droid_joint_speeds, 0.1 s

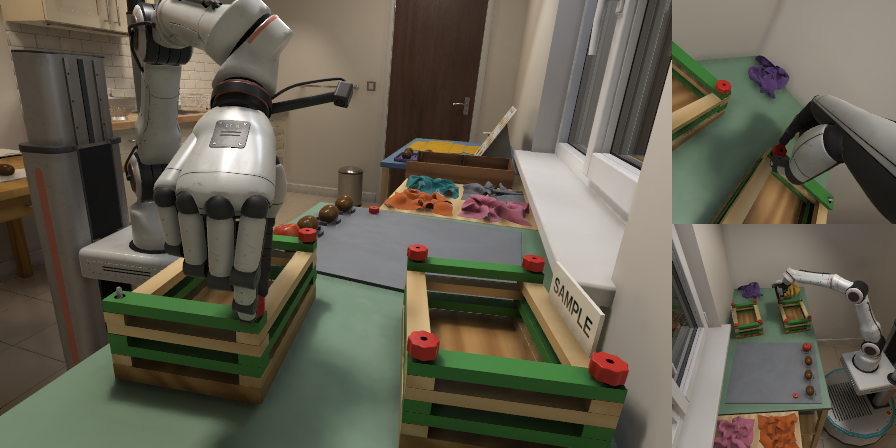R joints 44 24 76 -42 60 30, 530 -541 131, 0 0 -100, 19 -98 0, 13, tips 24 43 176, 22 91 177, 9 64 99, -14 59 88, -31 57 79. Torso joints 348. Base. Camera 689 -908 347, -18 93 -32, 98 20 4

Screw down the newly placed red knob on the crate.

[0.00, 0.00, 0.00, 0.00, 0.00, 0.00, 0.88, -0.051, 0.004, -0.002, 0.048, -0.003, -0.003, 0.000, 0.000, 0.000, 0.000, 0.000, 0.000, 0.000, 0.000, 0.000, 0.000, 0.000, 0.000, 0.00]
